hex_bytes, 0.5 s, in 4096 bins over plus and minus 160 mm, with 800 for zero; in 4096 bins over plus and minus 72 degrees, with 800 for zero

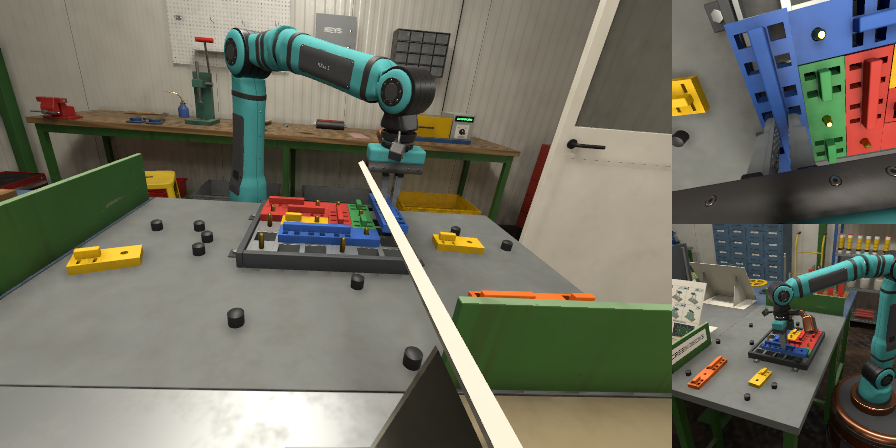R 129 219 649, 0 100 8, -100 0 -5, 11. Camera 303, 3 39 92, 100 -7 0

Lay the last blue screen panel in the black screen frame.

80F8028FD800800800FEF
